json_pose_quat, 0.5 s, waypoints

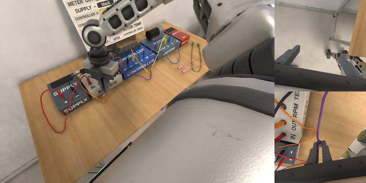R 390 -143 110, -8 16 -98, -88 -48 0, 11. L 294 429 216, 20 -3 -98, -15 -99 0, 110. Base. Head -43 54. Camera 94 -49 477, 43 -39 -81, -68 -74 0
{"right": {"position": [0.390, -0.143, 0.110], "rotation": [0.048, -0.856, 0.508, 0.078], "gripper": 0.011}, "left": {"position": [0.294, 0.429, 0.216], "rotation": [0.009, 0.992, -0.073, 0.099], "gripper": 0.110}, "base": [0.000, 0.000, 0.000], "head": [-0.745, 0.949]}

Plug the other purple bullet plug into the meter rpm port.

{"right": {"position": [0.422, -0.172, 0.144], "rotation": [-0.052, -0.924, 0.354, -0.134], "gripper": 0.000}}
